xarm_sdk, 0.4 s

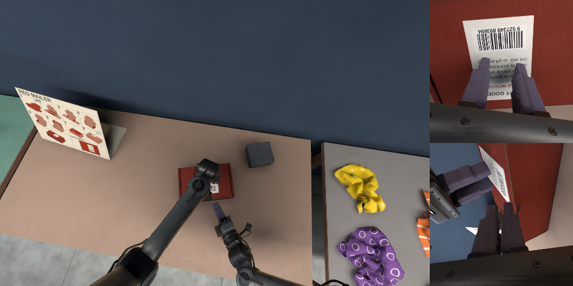R 263 -5 108, 85 42 -32, -34 -2 -94, 8. L 381 24 96, 1 0 -100, 16 99 0, 30. Base. Head 0 69. Camera 216 0 995, 36 0 -93, 0 -100 0
right.set_servo_cartesian([263.1, -5.2, 108.5, -108.6, 7.1, -66.0])
right.set_gripper_position(77)
left.set_servo_cartesian([380.9, 24.4, 96.4, 179.8, 0.4, 170.9])
left.set_gripper_position(271)
base.move(0.0, 0.0, 0.0)
head.move(0.0, 68.8)

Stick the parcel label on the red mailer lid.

right.set_servo_cartesian([263.7, -60.6, 122.0, -115.4, 13.7, -71.6])
right.set_gripper_position(84)
left.set_servo_cartesian([374.2, 23.7, 83.3, 179.8, 0.4, 171.0])
